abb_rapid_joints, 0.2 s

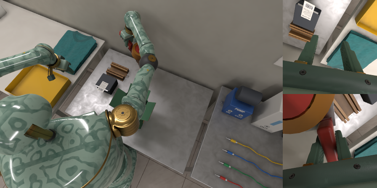R joints 82 41 -62 48 117 -112 23, 609 -398 1010, 7 19 -98, -31 94 16, 22. L joints 113 14 -101 95 123 -87 73, 476 -11 1086, 16 -12 -98, 54 84 -1, 44. Torso joints 360. Base. Camera -133 -260 1887, 39 -11 -91, -32 -95 -2
T_ROB_R: MoveAbsJ [81.9,41.1,-62.4,48.3,116.8,-111.6,23.0], vmax, fine, tool0;
T_ROB_R: g_MoveTo 21.8;
T_ROB_L: MoveAbsJ [112.5,13.9,-101.2,94.8,122.9,-87.0,73.0], vmax, fine, tool0;
T_ROB_L: g_MoveTo 44.4;
Set_torso [360.5];
Set_base [0.0,0.0,0.0];

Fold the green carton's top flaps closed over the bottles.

T_ROB_R: MoveAbsJ [83.8,39.0,-61.5,48.5,118.6,-116.9,14.8], vmax, fine, tool0;
T_ROB_R: g_MoveTo 0.4;
T_ROB_L: MoveAbsJ [112.5,14.0,-101.2,94.9,122.9,-86.9,73.0], vmax, fine, tool0;
